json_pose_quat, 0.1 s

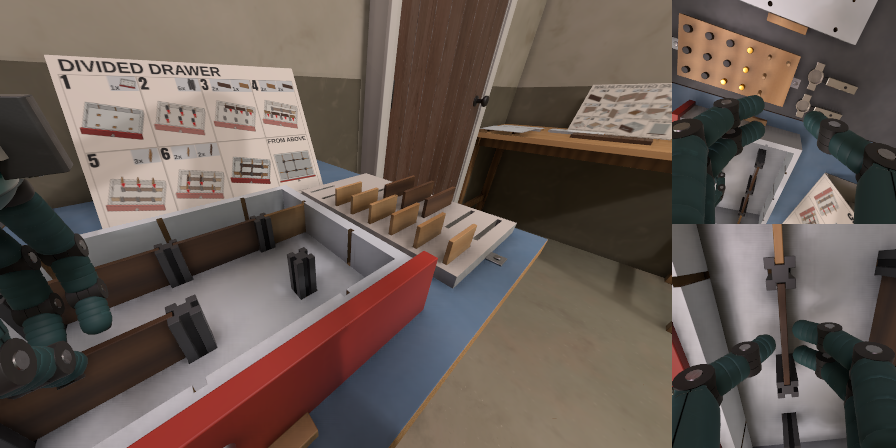R 342 58 58, 5 1 -100, 99 14 6, 13, tips 0 -15 145, 12 15 147, -12 15 147. L 392 367 234, 0 -1 -100, 91 41 0, 31, tips 0 25 145, 12 -23 147, -12 -23 147. Base. Head -30 30. Camera 186 -45 190, 75 -44 -50, -50 -86 0
{"right": {"position": [0.342, 0.058, 0.058], "rotation": [0.016, 0.656, 0.754, 0.023], "gripper": 0.013, "thumb": [0.000, -0.015, 0.145], "index": [0.012, 0.015, 0.147], "middle": [-0.012, 0.015, 0.147]}, "left": {"position": [0.392, 0.367, 0.234], "rotation": [0.002, 0.544, 0.839, -0.003], "gripper": 0.031, "thumb": [0.000, 0.025, 0.145], "index": [0.012, -0.023, 0.147], "middle": [-0.012, -0.023, 0.147]}, "base": [0.000, 0.000, 0.000], "head": [-0.528, 0.523]}

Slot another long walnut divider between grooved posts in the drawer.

{"right": {"position": [0.348, 0.026, 0.075], "rotation": [0.016, 0.656, 0.754, 0.022], "gripper": 0.015, "thumb": [0.000, -0.017, 0.145], "middle": [-0.012, 0.016, 0.147]}, "left": {"position": [0.393, 0.366, 0.234], "index": [0.012, -0.024, 0.147], "middle": [-0.012, -0.024, 0.147]}, "head": [-0.526, 0.524]}
